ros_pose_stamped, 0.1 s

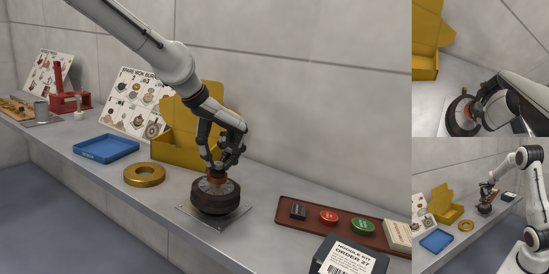R 619 -378 945, 0 -1 -100, 84 -55 1, 20, tips 22 48 176, 33 89 178, 8 88 178, -14 61 79, -31 59 72. Camera -5 -717 1285, 80 49 -36, 54 -84 7
pose: {position: {x: 0.6191, y: -0.3782, z: 0.9450}, orientation: {x: 0.879, y: 0.476, z: -0.004, w: 0.006}}
gripper: {position: 0.0195}
thumb: {thumb_x: 0.0220, thumb_y: 0.0475, thumb_z: 0.1756}
index: {index_x: 0.0335, index_y: 0.0887, index_z: 0.1780}
middle: {middle_x: 0.0084, middle_y: 0.0879, middle_z: 0.1783}
ring: {ring_x: -0.0142, ring_y: 0.0607, ring_z: 0.0791}
little: {little_x: -0.0309, little_y: 0.0591, little_z: 0.0720}

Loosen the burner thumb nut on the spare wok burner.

pose: {position: {x: 0.6183, y: -0.3785, z: 0.9477}, orientation: {x: 0.844, y: 0.536, z: 0.000, w: 0.003}}
gripper: {position: 0.0048}
thumb: {thumb_x: 0.0211, thumb_y: 0.0627, thumb_z: 0.1708}
index: {index_x: 0.0318, index_y: 0.0786, index_z: 0.1749}
middle: {middle_x: 0.0083, middle_y: 0.0771, middle_z: 0.1739}
ring: {ring_x: -0.0144, ring_y: 0.0612, ring_z: 0.0787}
little: {little_x: -0.0303, little_y: 0.0590, little_z: 0.0720}
